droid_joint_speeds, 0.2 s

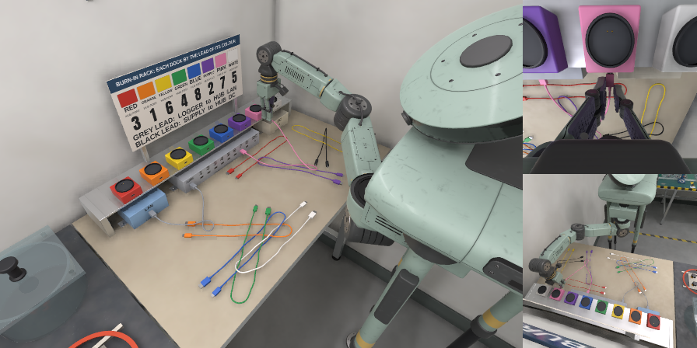R joints 57 106 -80 59 99 -106 5, 788 -278 962, 0 0 -100, 0 -100 0, 11. Torso joints 580. Base. Camera 123 525 1582, 49 -56 -67, -76 -66 -1

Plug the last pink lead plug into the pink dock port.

[-0.02, 0.00, 0.00, -0.03, -0.01, -0.01, -0.02, 0.95, 0.000, 0.000, 0.000, 0.00]
